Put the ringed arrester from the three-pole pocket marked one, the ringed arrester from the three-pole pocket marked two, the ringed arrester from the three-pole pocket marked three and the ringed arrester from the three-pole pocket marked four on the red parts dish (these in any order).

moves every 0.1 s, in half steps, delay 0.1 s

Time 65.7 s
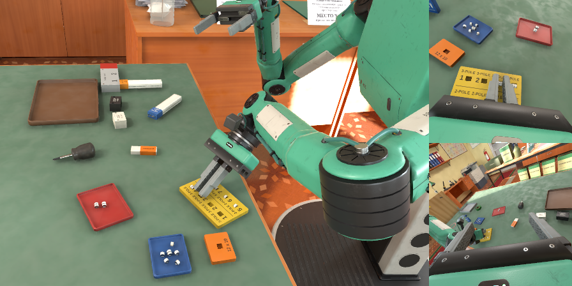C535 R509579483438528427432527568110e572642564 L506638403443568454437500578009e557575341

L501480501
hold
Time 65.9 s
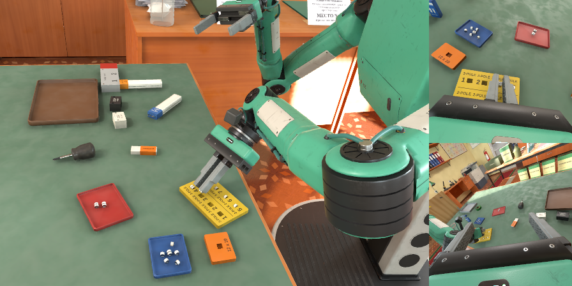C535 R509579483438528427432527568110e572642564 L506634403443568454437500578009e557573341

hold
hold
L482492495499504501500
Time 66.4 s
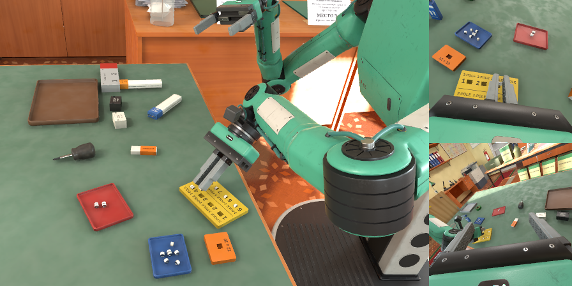C535 R509579483438528427432527568110e572642564 L505633403442567454438500578009e557573341

L420486482498522504500e510482488
L412488478497526506500e512486486
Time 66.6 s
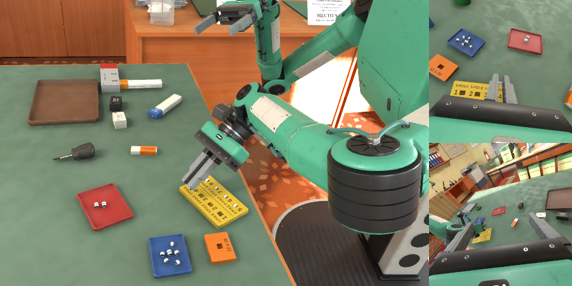C535 R509579483438528427432527568110e571642564 L498632402440567457442500581009e557571340

L407492480498530507500e513490485
L404498480498530507500e510490488
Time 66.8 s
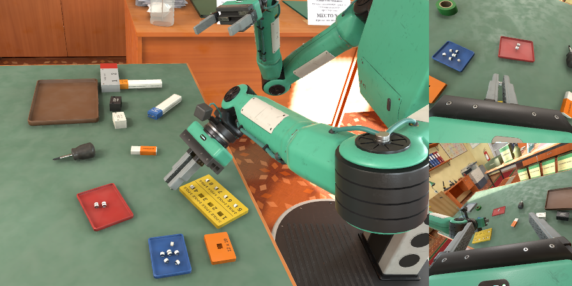C535 R509579483438528427432527568110e571642564 L488631399435565461449500586009e559569338

L407504480498526507500
L419514483498520504500
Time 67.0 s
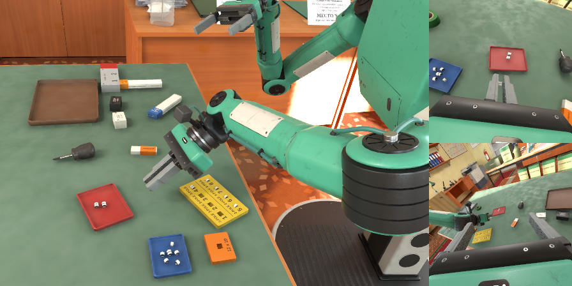C535 R509579483438528427432527568110e571642564 L477631397429564469459500591009e560568337

L435526486498514504500
L459530491
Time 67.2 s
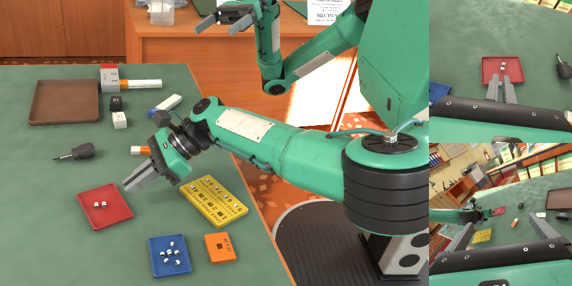C535 R509579483438528427432527568110e572642564 L468632395426562473466500594009e560569337

L480528496
L493520498
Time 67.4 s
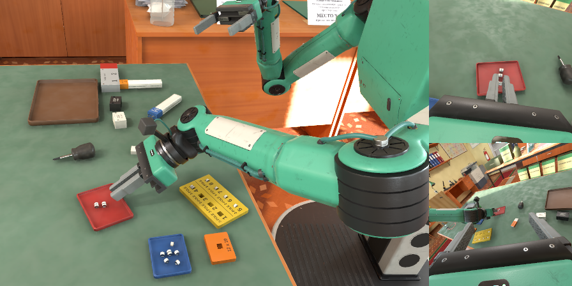C535 R509580483438528427432527568110e571642564 L463636394425561475469501595009e559571338

L500514500e494506508
Le497496503
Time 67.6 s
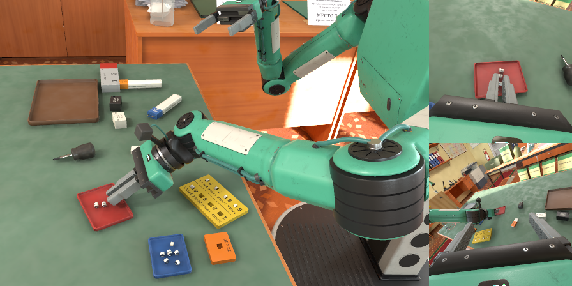C535 R509579483438528427432527568110e571642564 L462638394425561475469500595009e558572339

L501502501
hold
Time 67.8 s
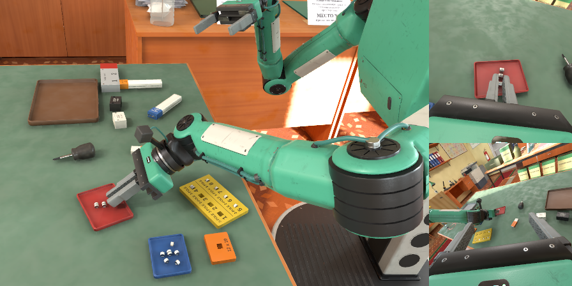C535 R509580483438528427432527568110e571642564 L462639393425561475469500595009e558572339

hold
L503502500501500499513
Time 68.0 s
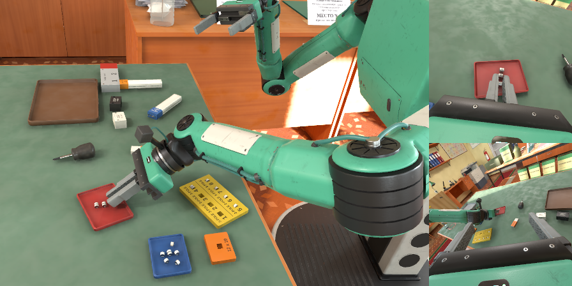C535 R509579483438528427432527568110e571642564 L462639393425561475469500595009e558572339

hold
hold
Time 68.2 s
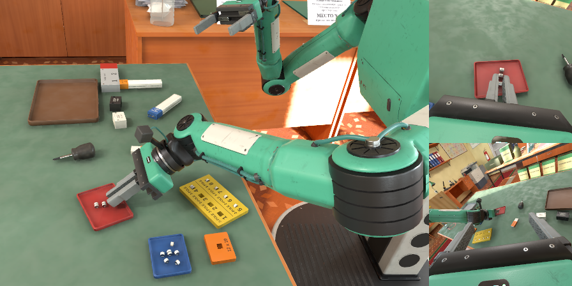C535 R509579483438528427432527568110e571642564 L462639393425561475469500595009e558572339

hold
L501494501
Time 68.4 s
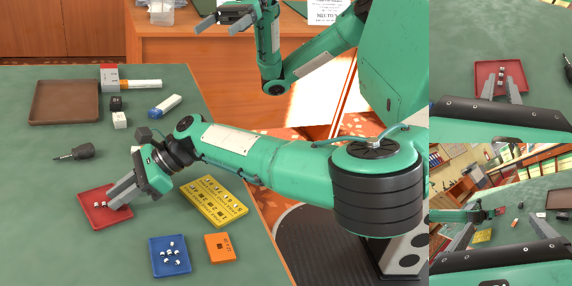C535 R509580483438528427432527568110e571642564 L462639393425562476469500595022e558572339

L506480503
L514464506
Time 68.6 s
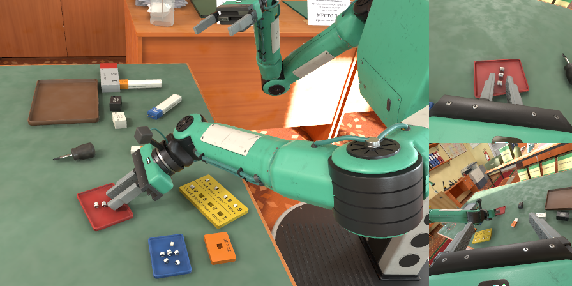C535 R509579483438528427432527568110e571642564 L462639394425562476469500595022e558572339

L539458516500492500500
L566460526500484497500
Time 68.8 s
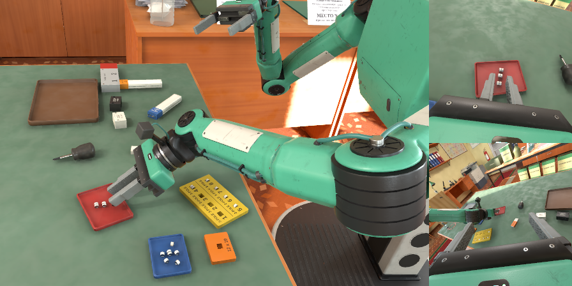C535 R509579483438528427432527568110e571642564 L463636394425562476469500595022e559570338

L582474533502476496500e488492514
L591488536503468494500e478494526
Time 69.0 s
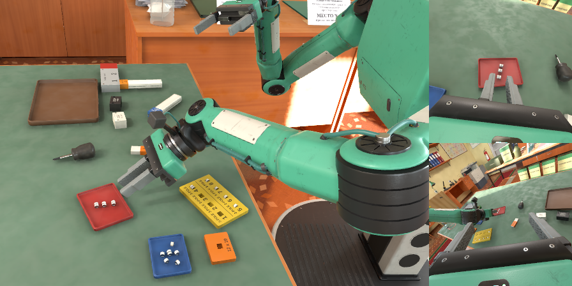C535 R509579483438528427432527568110e571642564 L470631397427562472464500593022e559569338

L592498537502466493500
L592506537502468493500
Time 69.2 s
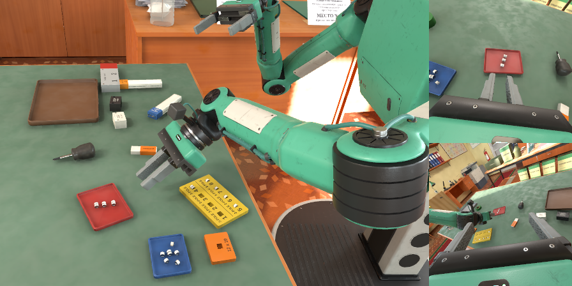C535 R509579483438528426432527568110e572642564 L482630402433564463451499587022e556568342

L585514536502476496500
R503498500 L574520530500482497500
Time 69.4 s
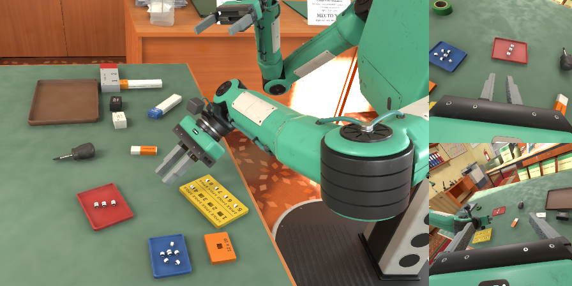C535 R509580483438528426432527568110e572642564 L489631405438566458444500583022e554570344

L554522520500490497500e487518521
L534520513e490502515
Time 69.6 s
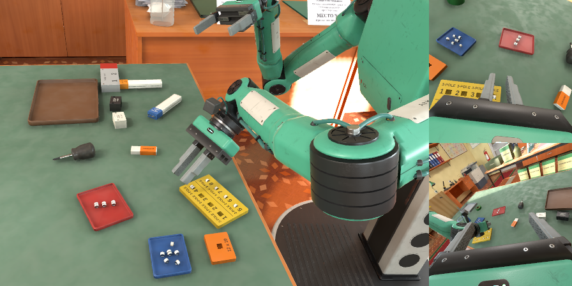C535 R509579483438528426432527568110e572642564 L497633408441567454438500579022e553573346

L517510506e493492510
hold
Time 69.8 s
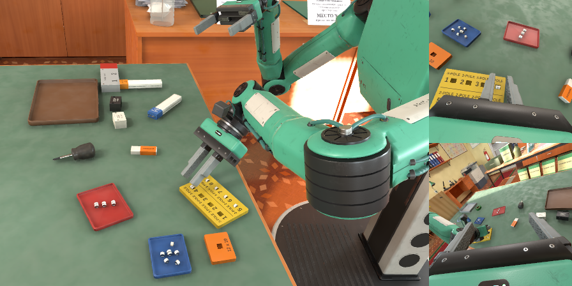C535 R509580483438528427432527568110e571642564 L501635409442567453437500578022e552573348

hold
hold
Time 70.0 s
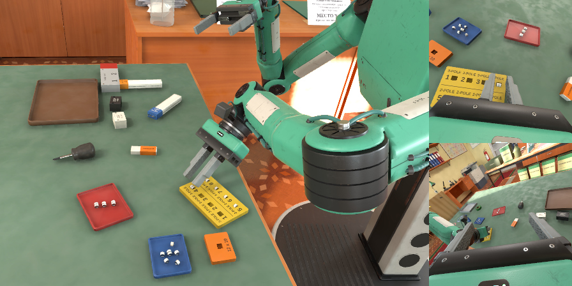C535 R509579483438528427432527568110e572642564 L501636410442567453437500578022e551572348

hold
L501508501
L501514501
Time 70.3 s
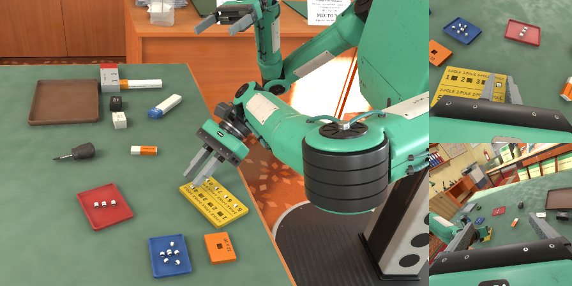C535 R509580483438528427432527568110e572642564 L501636410443567453437500578022e551572348

L503514500
L501510499
